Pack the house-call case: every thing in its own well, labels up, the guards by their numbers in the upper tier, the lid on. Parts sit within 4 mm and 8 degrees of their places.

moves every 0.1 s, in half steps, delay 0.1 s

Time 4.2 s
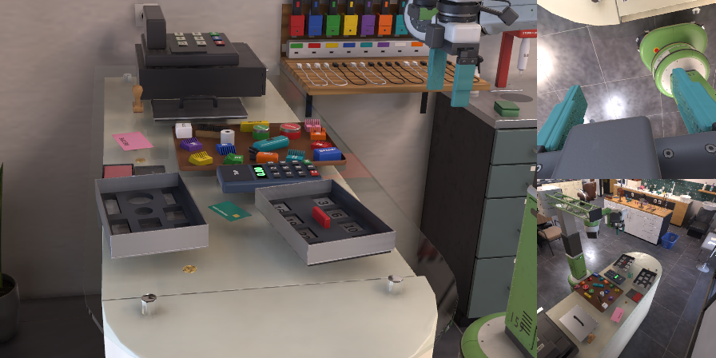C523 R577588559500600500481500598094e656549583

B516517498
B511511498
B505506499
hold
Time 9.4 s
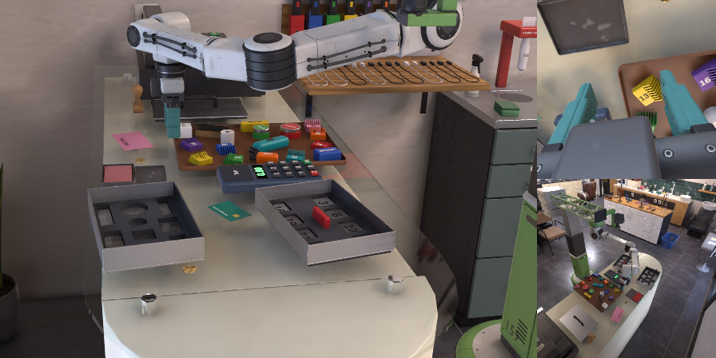C523 R446641661501600500480500598070e502583595

R471498641
R473498642
R476498642
R478498641
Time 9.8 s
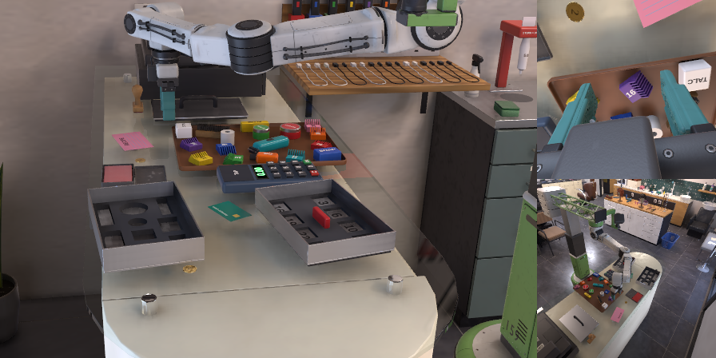C523 R440641691501600500480500598070e493583623

R478498641
R484498618
R491498579
R492498538
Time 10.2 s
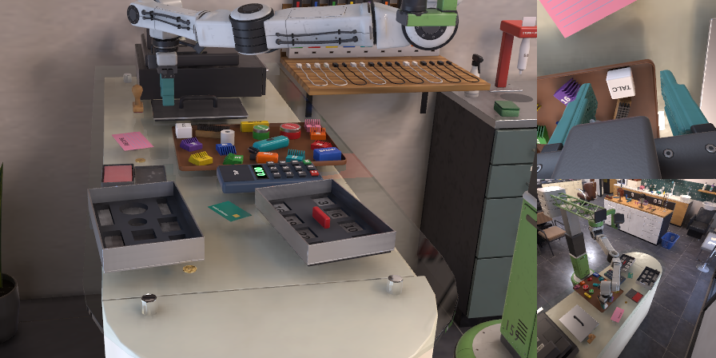C523 R437641718501600500480500598070e493580655

R496500513
hold
hold
hold
R500498500
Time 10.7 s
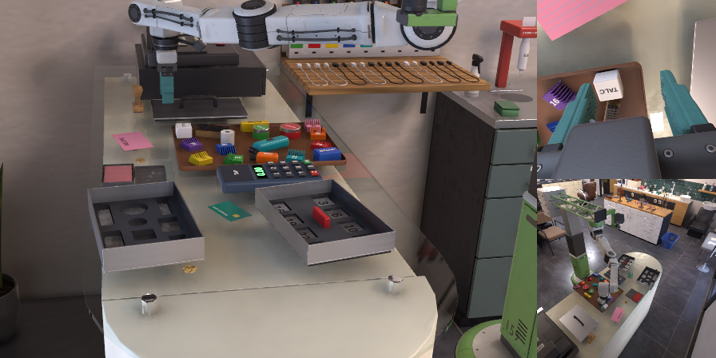C523 R436641721500600500481500598070e494579662

R498498501
Re504514503
Re505526504
hold
Re505522504
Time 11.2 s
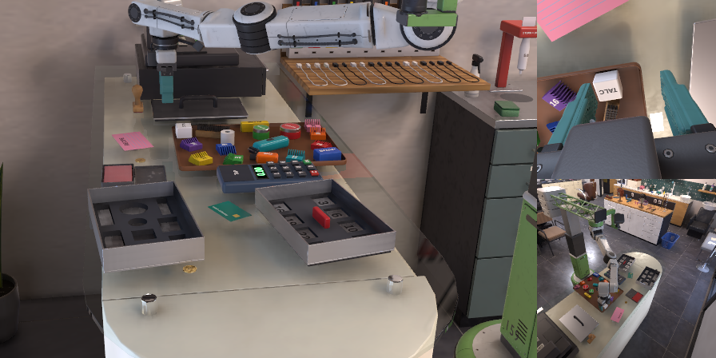C523 R436641721500600500481500598070e495582663

hold
Re506524504
Re507524505
Re508526507
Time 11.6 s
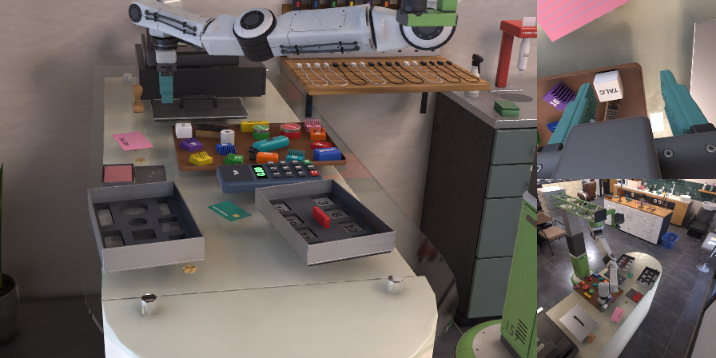C523 R436640721500600500481500598070e496586664

Re508522507
Re509522509
Re510520511
Re511522512
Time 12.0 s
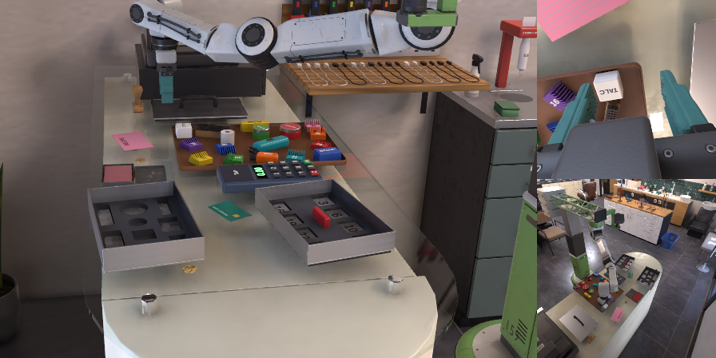C523 R436640721500600501481500598070e497591665

Re512522514
Re513522516
Re514520518
Re514518520
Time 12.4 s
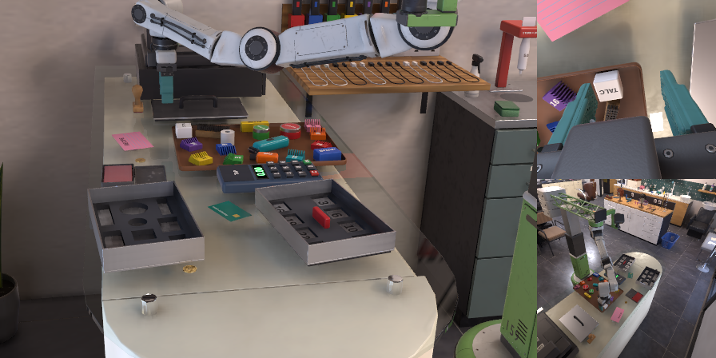C523 R436640721500600501481499598070e500595668

Re517518520
Re515516521
Re515514521
hold
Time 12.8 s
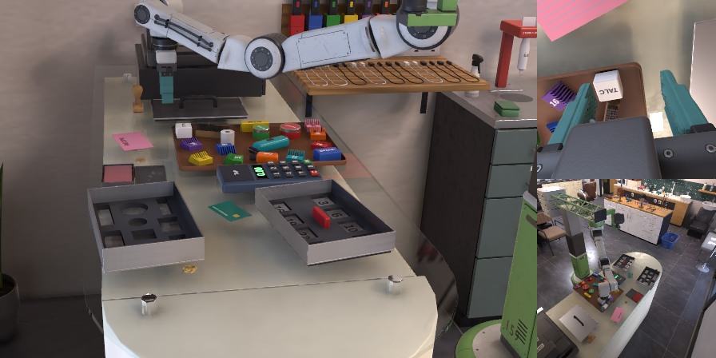C523 R436641721500600501481500598070e503599672

hold
hold
hold
R500496500
R497492504501500502500e505500509
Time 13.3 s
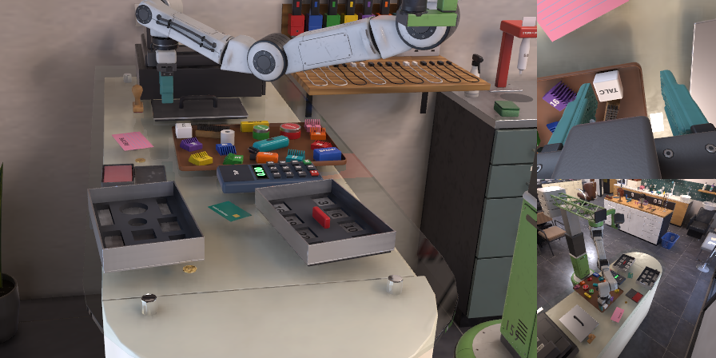C523 R436641721500600500481500598070e504600674

R495488507502500504500e509502518
R493488508503500505500e512504523
R492486506e514498527
R495490503e518498531
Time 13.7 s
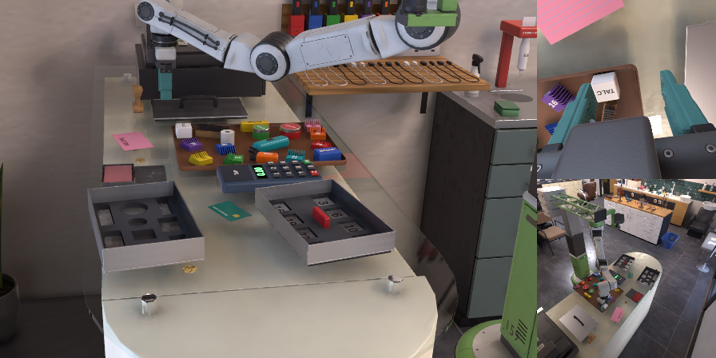C523 R434638722498600502481498598070e505600677

R498496501e519500533
R504504498e520506530
R504508495499500498500e521504528
R508512494498500496500e517504525
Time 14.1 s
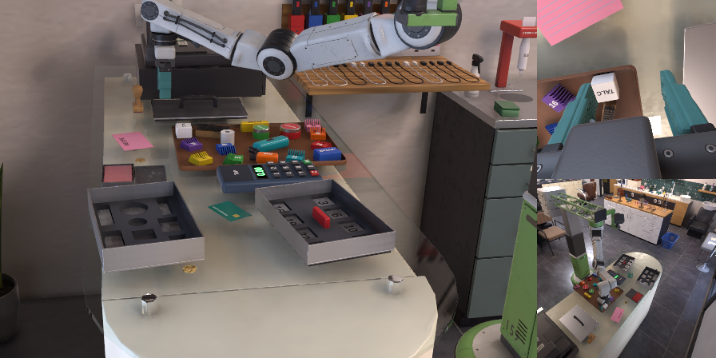C523 R434638722498600502481498598070e509600684

R508512494498500496500e514502520
R506510495496500497500e508500512
R504504498e505500506
R503500501500500500500
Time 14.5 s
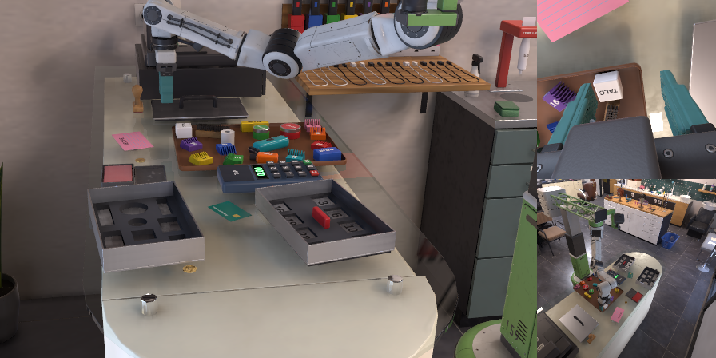C523 R436641721500600500481500598070e512600688

hold
hold
R504502498500500500484
R522514486
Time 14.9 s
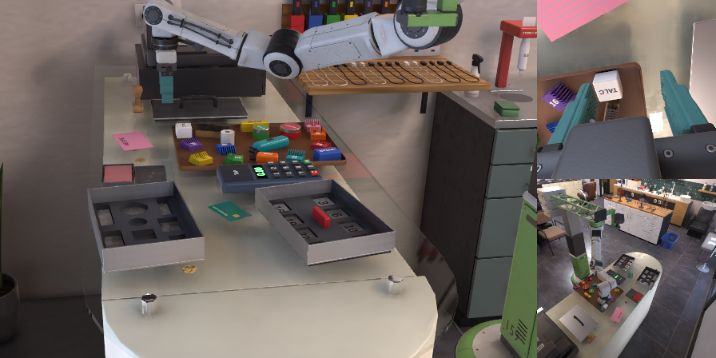C523 R436641721500600501481499598070e512601688

R545526473497500499500
R555530467e553576507
R553526471e561556523
R535516480500498500500e543530523
